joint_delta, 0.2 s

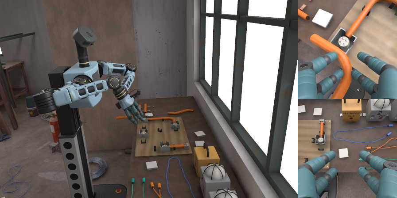R joints 76 112 -63 137 -89 70 -61, 388 -385 320, 49 1 -87, 0 -100 0, 42, tips 19 -29 131, 19 29 131, -19 29 131, -19 -28 131. L joints 77 37 -111 136 -138 101 47, 340 150 111, 40 29 -87, 55 -83 -2, 35, tips 19 25 131, 19 -26 131, -19 -15 129, -19 15 129. Torso joints 775. Base. Camera 469 -1490 832, -2 94 -35, 100 0 -6

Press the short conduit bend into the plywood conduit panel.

R499501498500499497499501t500500500i500500500m500499499r500500500 L509432496471489470430501t500500500i500500500m500513494r500487495 T501 B500500500
